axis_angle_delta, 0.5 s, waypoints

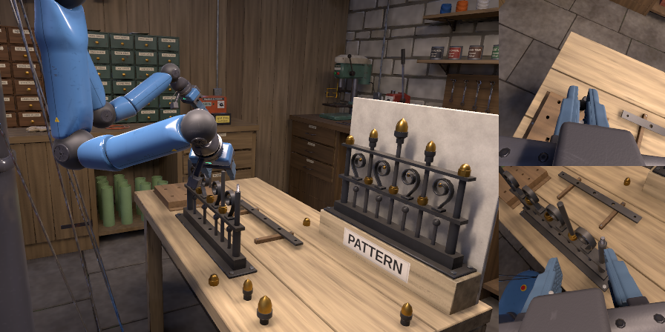R 413 -296 301, 48 60 -64, 78 -63 0, 54. L 621 372 374, 68 18 -71, 26 -97 0, 11. Base. Camera 28 -1182 573, 45 85 -25, 89 -46 3

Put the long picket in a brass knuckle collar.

right position: 0.0 -0.1 0.0
left position: -5.2 -17.8 7.3; rotation: 0.01 -0.10 -0.99 14.8; gripper: 0.0
base: 0.0 0.0 0.0
